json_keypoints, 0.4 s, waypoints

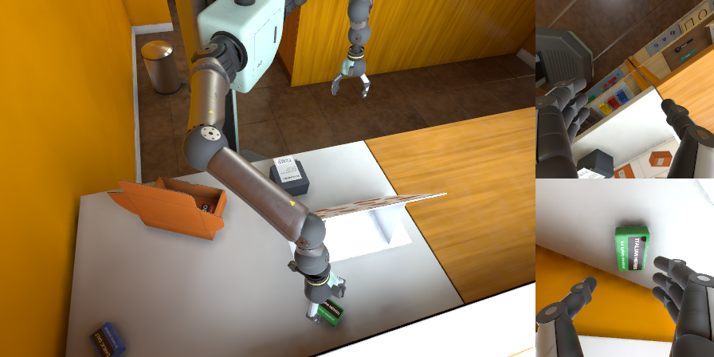R 627 -632 878, 37 -8 -93, 18 98 -2, 75, tips 0 -47 145, 23 46 147, 0 46 147, -23 46 147. L 440 171 952, 14 -2 -99, 99 1 14, 99, tips 0 59 145, 23 -58 147, 0 -57 147, -23 -57 147. Base. Camera 527 -862 1713, -22 52 -82, 90 43 4
{"right": {"points": [583.4, -622.2, 989.5, 618.7, -678.8, 879.0, 635.8, -585.4, 877.4], "thumb": [0.0, -47.1, 144.8], "index": [23.0, 45.8, 146.9], "middle": [0.0, 45.6, 146.9], "ring": [-23.0, 45.8, 146.6]}, "left": {"points": [423.9, 174.0, 1070.4, 499.3, 172.0, 959.8, 381.6, 170.8, 943.4], "thumb": [0.0, 59.1, 144.6], "index": [23.0, -57.5, 146.9], "middle": [0.0, -57.4, 146.7], "ring": [-23.0, -57.0, 146.8]}, "base": [0.0, 0.0, 0.000]}

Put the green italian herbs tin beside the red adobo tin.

{"right": {"points": [606.4, -615.6, 936.5, 638.1, -655.8, 823.0, 652.5, -591.1, 823.5], "thumb": [0.0, -31.0, 144.8], "index": [23.0, 30.9, 146.9], "middle": [0.0, 30.7, 146.9], "ring": [-23.0, 30.6, 146.6]}, "left": {"points": [423.9, 174.5, 1070.4, 499.8, 172.3, 959.8, 381.2, 171.0, 943.4], "index": [23.0, -58.1, 146.8], "middle": [0.0, -57.7, 146.6], "ring": [-23.0, -57.3, 146.7]}, "base": [0.0, -0.1, 0.000]}
